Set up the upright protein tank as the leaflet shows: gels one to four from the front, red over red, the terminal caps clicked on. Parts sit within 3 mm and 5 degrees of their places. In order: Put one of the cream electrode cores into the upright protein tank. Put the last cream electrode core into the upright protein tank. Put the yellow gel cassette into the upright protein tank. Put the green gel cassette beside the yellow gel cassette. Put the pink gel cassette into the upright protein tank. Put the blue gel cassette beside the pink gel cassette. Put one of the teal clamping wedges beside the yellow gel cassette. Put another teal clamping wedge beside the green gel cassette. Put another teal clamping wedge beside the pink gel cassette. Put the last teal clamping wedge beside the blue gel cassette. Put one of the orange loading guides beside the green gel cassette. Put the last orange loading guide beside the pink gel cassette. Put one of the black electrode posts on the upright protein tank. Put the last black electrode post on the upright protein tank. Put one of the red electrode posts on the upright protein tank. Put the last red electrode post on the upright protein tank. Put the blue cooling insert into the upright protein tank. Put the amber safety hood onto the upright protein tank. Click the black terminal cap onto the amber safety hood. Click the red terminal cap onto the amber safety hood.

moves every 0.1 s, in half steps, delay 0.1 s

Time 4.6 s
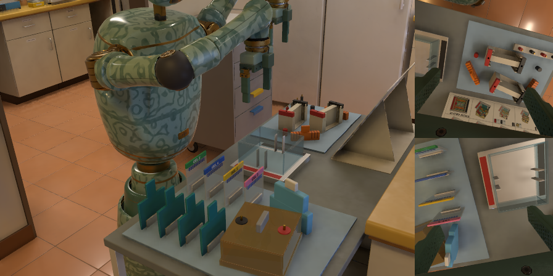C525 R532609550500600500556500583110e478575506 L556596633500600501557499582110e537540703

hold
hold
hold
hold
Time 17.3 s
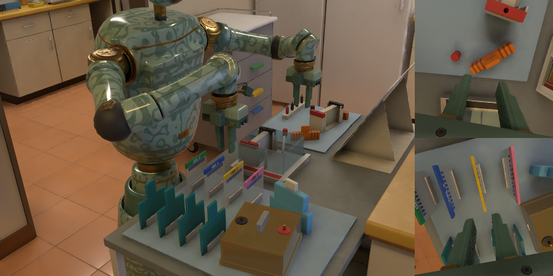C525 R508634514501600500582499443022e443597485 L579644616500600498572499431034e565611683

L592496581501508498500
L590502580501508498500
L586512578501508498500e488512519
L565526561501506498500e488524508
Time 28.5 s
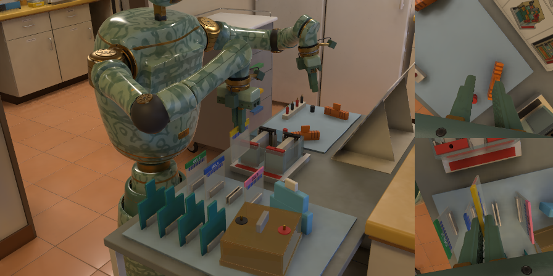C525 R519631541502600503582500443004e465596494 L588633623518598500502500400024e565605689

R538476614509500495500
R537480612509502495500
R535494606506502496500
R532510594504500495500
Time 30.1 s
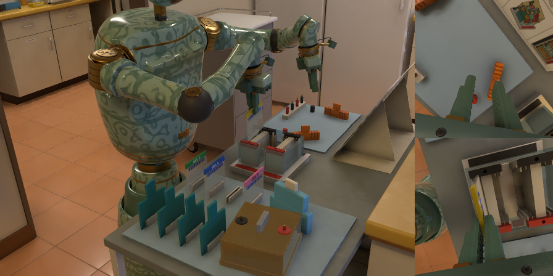C525 R532634579507599510581500442004e488602516 L588633623518598500502500400024e565605689

R498500495
R496500494499500502500
R498506499494500504500
R501514503491500507500
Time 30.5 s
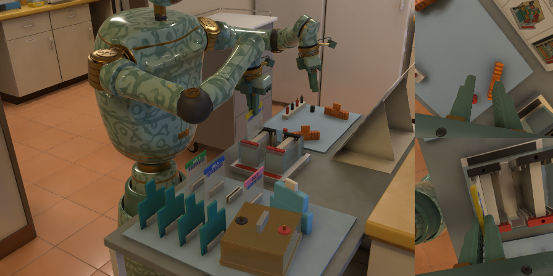C525 R532635578507599510581500442004e488602516 L588633623518598500502500400024e565605689

R503522508488500508500
R504526511489500506500
R503528508491500505500e511490515
R501532503e504498506
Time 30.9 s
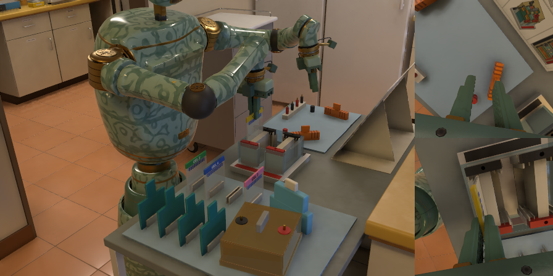C525 R533640579501600502581500442004e491600520 L588633623518598500502500400024e565605689

R499540502
R497546501500500500500
R498540499
R500530500
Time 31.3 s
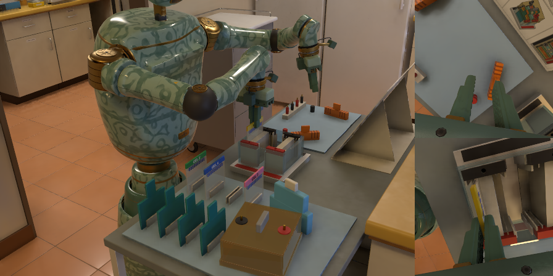C525 R533648579500600500581500442004e491603521 L588633623518598500502500400024e565605689

R500516500
hold
hold
R497504501500500500510
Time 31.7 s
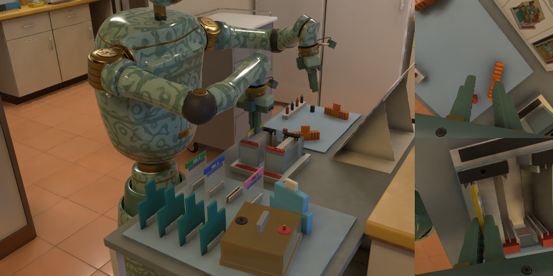C525 R533652579500600500581500442004e490605521 L588633623518598500502500400024e564605689

hold
hold
R500498500
R500484500
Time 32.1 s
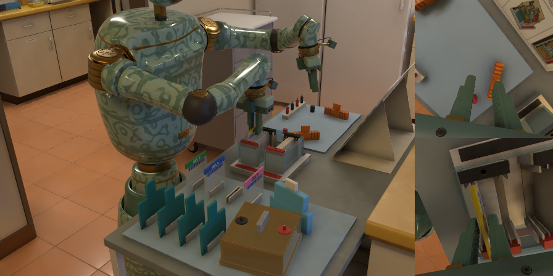C525 R533653579500600500581500442014e490605521 L588633623518598500502500400024e565605689

R500460500
R487444490
R462440471
R437454449500500500503e462482442
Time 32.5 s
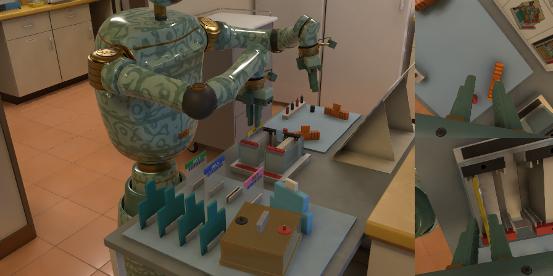C525 R531644578500600500581500442014e491601520 L588633623518598500502499400024e565605689

R416474432e439498424
R405492422e422506417
R402498419e413504419
R401496421499498502503e402502423
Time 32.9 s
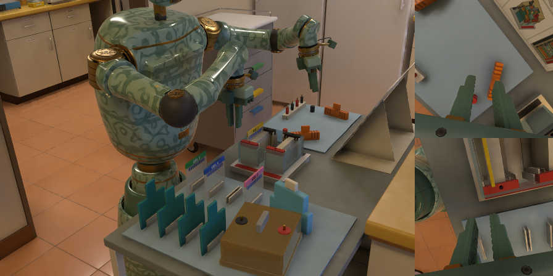C525 R512639561501600500581499442017e474599500 L588633623518598500502499400024e565605689

R401496421e393500430
R403502422
R404510424
R425524442
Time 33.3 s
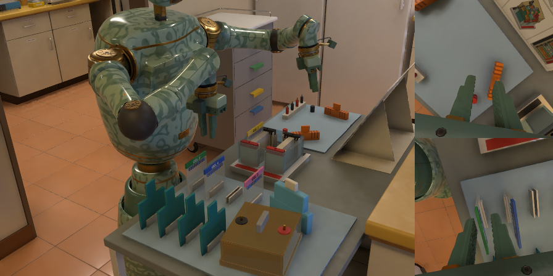C525 R492640544502600500582499443020e449599487 L588633623518598500502499400024e565605689

R459544469
R485544489
R497524497
hold
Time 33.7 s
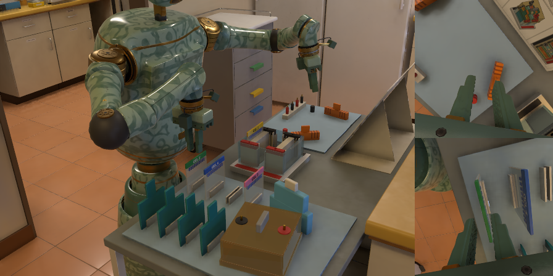C525 R486647540501600500582499443020e440602485 L588633623518598500502500400024e565605689

hold
hold
R499516502
R500534500
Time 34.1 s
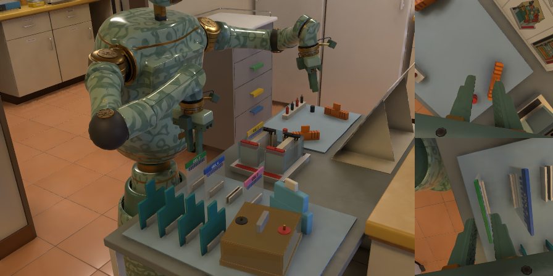C525 R486648540501600499582499443020e439602485 L588633623518598500502500400024e565605689

R498542499
R498540499
R499524502
R499508502500502500480
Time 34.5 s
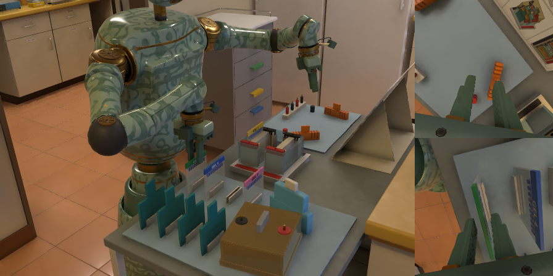C525 R486656540500600499582499443020e438606486 L588633623518598500502500400024e565605689

hold
hold
hold
R498494499
R498476499
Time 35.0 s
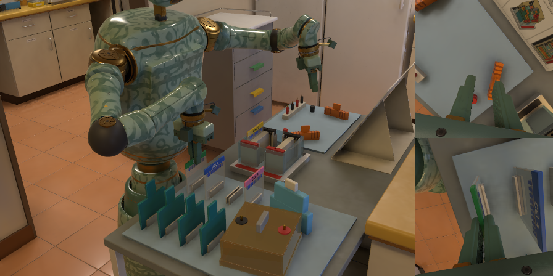C525 R486657540500600499582499442004e438607486 L588633623518598500502500400024e565605689

R500452500
R503430503
R509416508
R527412518501498498500e549462508
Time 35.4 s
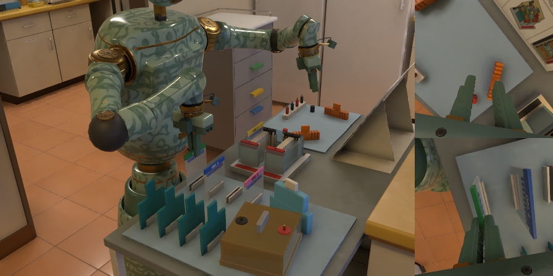C525 R486647540501600499582499442004e440602485 L588633623518598500502500400024e565605689

R545416528503498499500
R566432544503500497500
R583450555505502498500
R593462562506500496500
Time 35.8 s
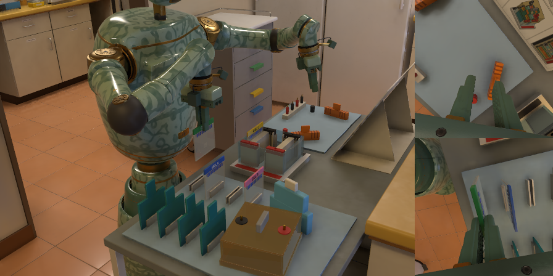C525 R495630546502600501582499443004e453594488 L588633623518598500502500400024e564605689

R596468565507500494500
R596472565505500493500
R598474566505500493500e581488565
R599478564507500494500
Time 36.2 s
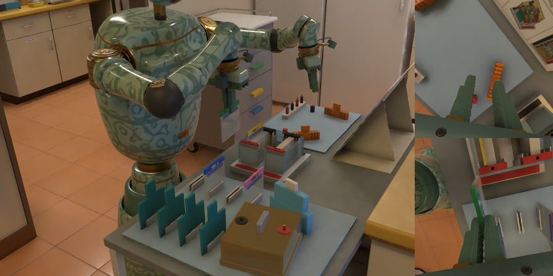C525 R515623559503600505582500442004e473589499 L588633623518598500502500400024e564605689

R595488562507502494500
R576518550
R554550536502500494500
R529562519
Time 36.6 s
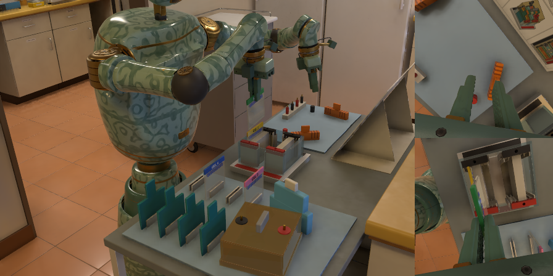C525 R534622572505599509581501442004e487588513 L588633623518598500502500400024e564605689

R510554507
R502530501
R498510499
hold
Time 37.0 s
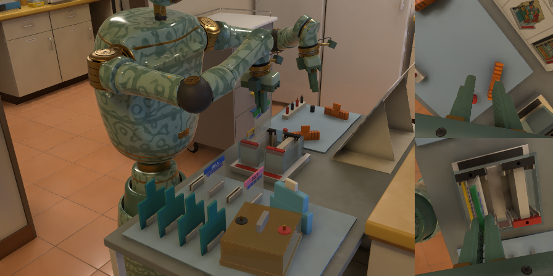C525 R538632574507599509582500442004e488594515 L588633623518598500502500400024e564605689

hold
R500504500502500501500
R500510500
R500510500
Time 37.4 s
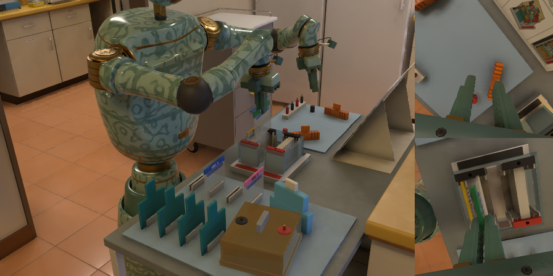C525 R538633574507599510582500442004e488595515 L588633623518598500502500400024e564605689

R498508499500502500500e499514502
R497504501
R495502502500500500500
R494500499
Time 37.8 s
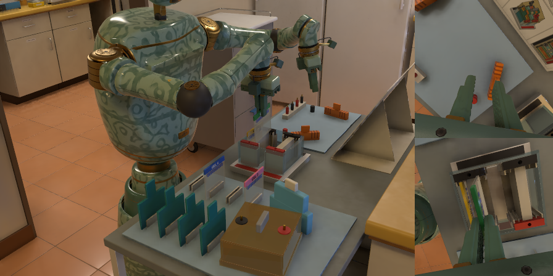C525 R538635574507599510581501441004e488598515 L588633623518598500502500400024e564605689

R493500495
R496506498496500505500
R503514503491500507500
R505522509488500508500
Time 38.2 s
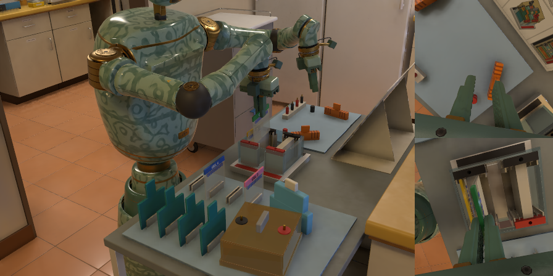C525 R537636574506599509581501442004e488597515 L588633623518598500502500400024e564605689

R505526509488500508500
R504528506491500505500
R503532503497500503500
R499540502
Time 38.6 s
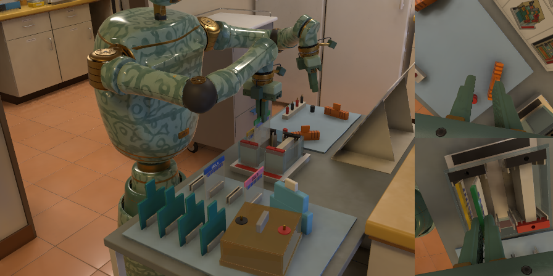C525 R538641575500600501581501442004e491596520 L588633623518598500502500400024e564605689

R499546502
R500540500
R498530499
R498516499
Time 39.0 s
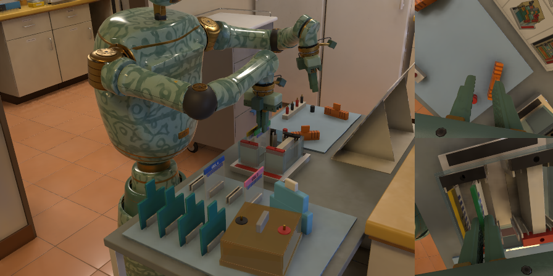C525 R539650576499600501581501442004e491602521 L588633623518598500502500400024e564605689

hold
hold
R500502500500500500500
hold
R498504499500500500510
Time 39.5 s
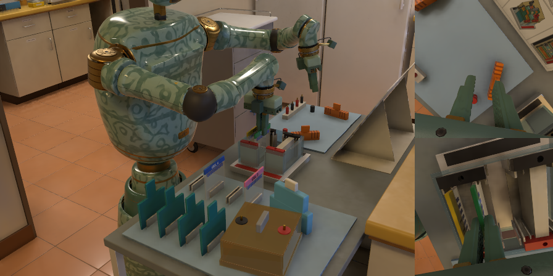C525 R539652576499600501581501442004e491603521 L588633623518598500502500400024e564605689

hold
hold
R499498502
R499494502
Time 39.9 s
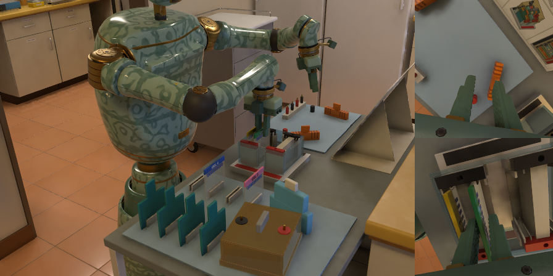C525 R539653575499600501581501442014e491603521 L588633623518598500502500400024e564605689

R499476502
R497456497
R493442480498500499500e494468482
R490440457498500499503
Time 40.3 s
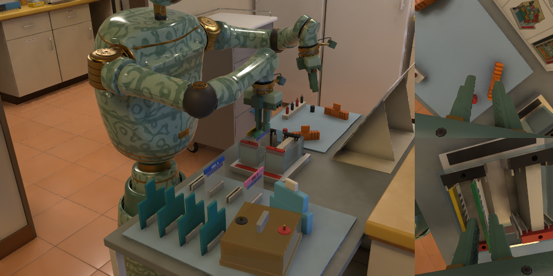C525 R538646575499600500581501442014e491600521 L588633623518598500502500400024e564605689

R485460424
R479482402
R477496392500498500500
R477498390
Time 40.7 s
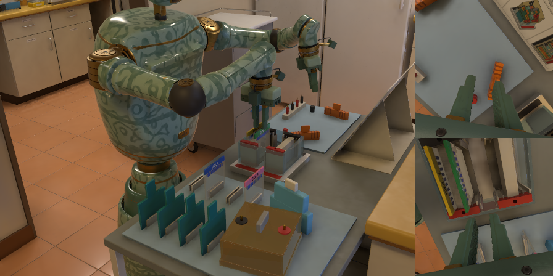C525 R535639558500600500581500442017e484594510 L588633623518598500502499400024e564605689

R477496390e437496443
R477496390500500500503
R477496390
R477498390
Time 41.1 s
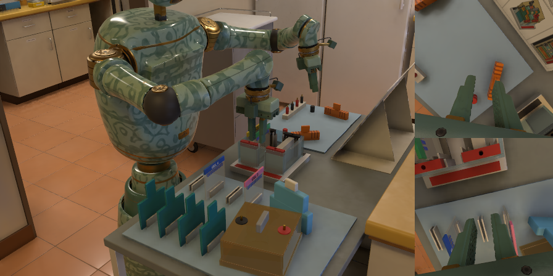C525 R530639534501600500582500442020e470593497 L588633623518598500502499400024e565605689

R479508397
R482520410
R489536443
R495544476
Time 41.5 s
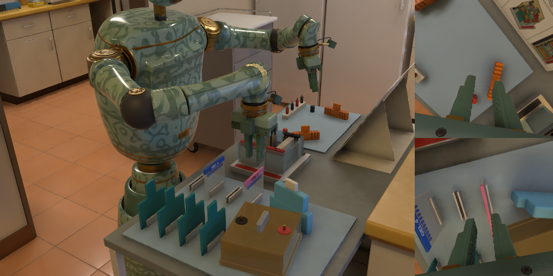C525 R526643513500600500582500442020e457593490 L588633623518598500502500400024e565605689

R497530497
R499510502498500499500
R499500502
hold
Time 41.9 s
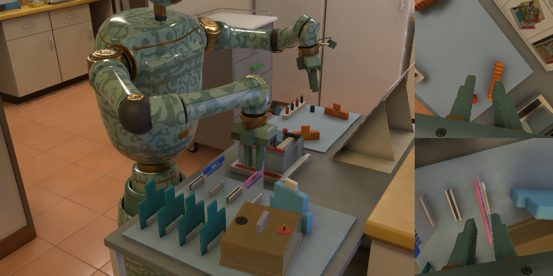C525 R526647512500600500582499443020e456595490 L588633623518598500502500400024e565605689

R500500500
R498516499
R498534499500498500500
R498542499
R497542501e500530504
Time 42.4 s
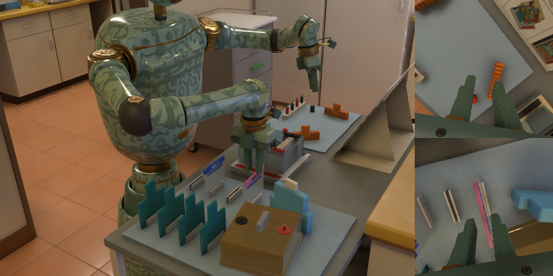C525 R526651512500600500582499443020e456597490 L588633623518598500502500400024e565605689

R499526502
R499508502500500500480
hold
hold
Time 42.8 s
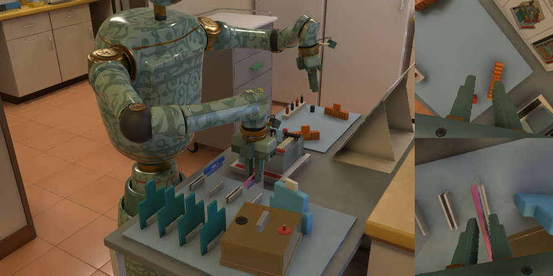C525 R526657512500600499582500443004e456601490 L588633623518598500502500400024e564605689

hold
R498494499
R498474499
R499452502
R503428508
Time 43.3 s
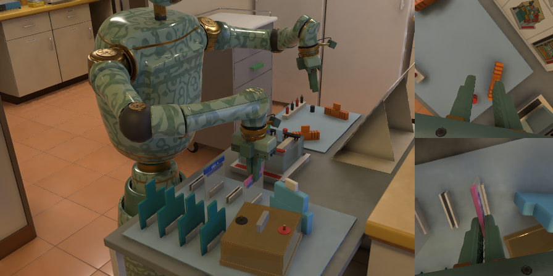C525 R526655512500600500582500443004e456600490 L588633623518598500502500400024e564605689

R507416518
R518416540503502499500
R529426565503502497500
R540444585503500497500
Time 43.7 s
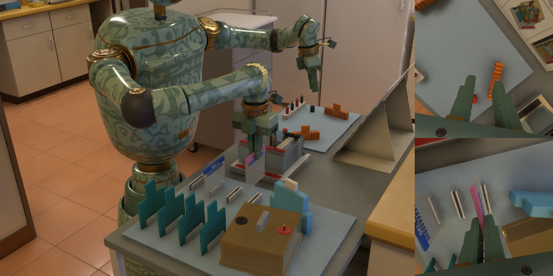C525 R528638516501600500582499443004e459591491 L588633623518598500502500400024e564605689

R545462598506500496500
R548474606506500496500e568502549
R549476608506500496500e570506556
R549476608507500494500
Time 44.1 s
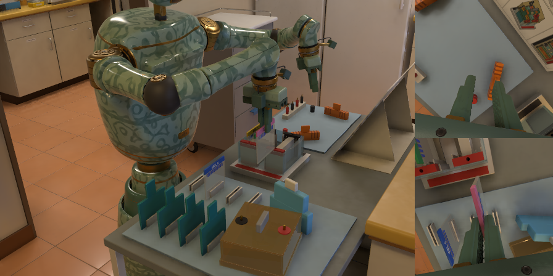C525 R537629536503600504582500442004e473587499 L588633623518598500502500400024e564605689

R550480606507500494500
R545494598506500496500
R540510585506500496500
R524528551
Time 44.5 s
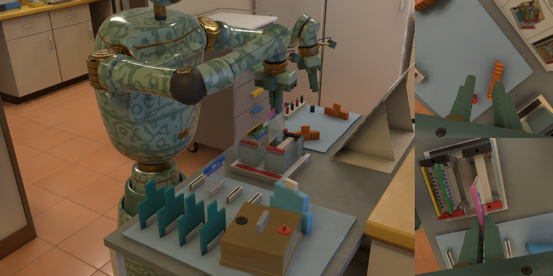C525 R548626558505600508582501442004e487587513 L588633623518598500502500400024e564605689

R509540519
R499530502
hold
hold
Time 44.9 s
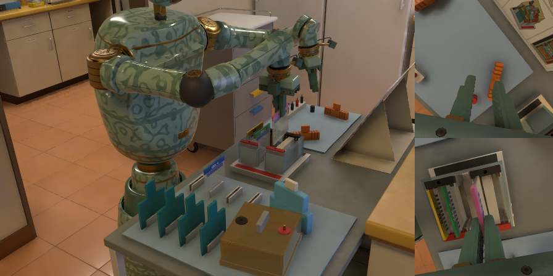C525 R551632565506599510582500442004e490591517 L588633623518598500502500400024e564605689

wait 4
R498498499
hold
hold
hold
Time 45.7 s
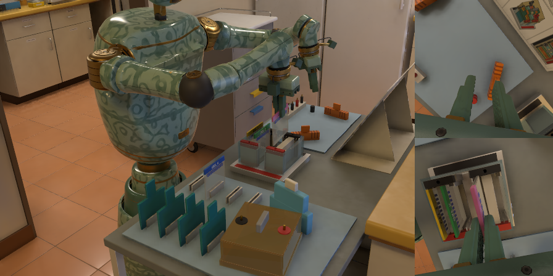C525 R551632565507599510582500442004e490591517 L588633623518598500502500400024e564605689

R499504502501502498500
R499508502
R500510500
R500508500
R501506498
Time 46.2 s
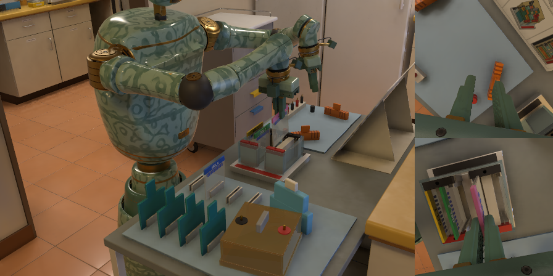C525 R551634565507599510581500442004e489593517 L588633623518598500502500400024e564605689

hold
R498500495
R494500493498500499500
R496506498495500502500
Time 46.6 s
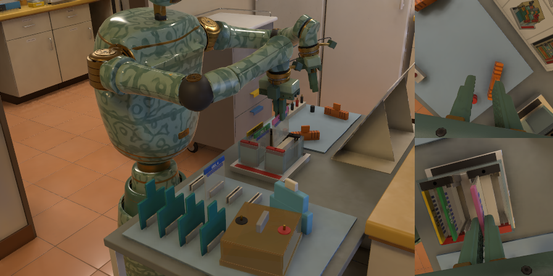C525 R551635565507599510581500442004e489593517 L588633623518598500502500400024e564605689

R502512505491500507500
R505520509488500508500
R505526509488500508500
R502530505491500505500e514512523
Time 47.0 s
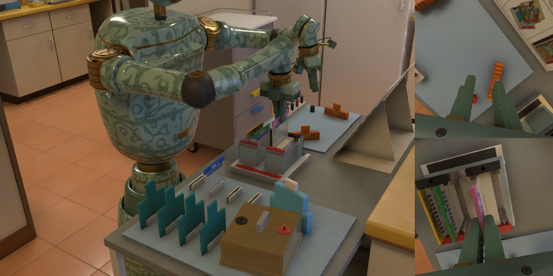C525 R551638565503600504581500442004e491592520 L588633623518598500502500400024e564605689

R500532504495500502500e507522514
R499540502
R499544502
R500542500
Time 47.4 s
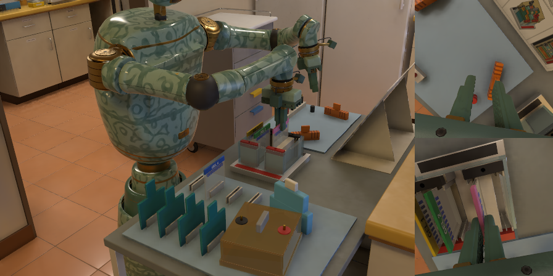C525 R552647566501600500581499442004e493598523 L588633623518598500502500400024e564605689

R500532500
R497516501
hold
hold
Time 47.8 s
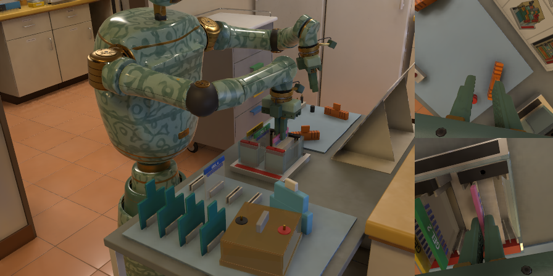C525 R552652566501600500581499442004e493600523 L588633623518598500502500400024e564605689

R500500500
hold
R500500500500500500510
hold
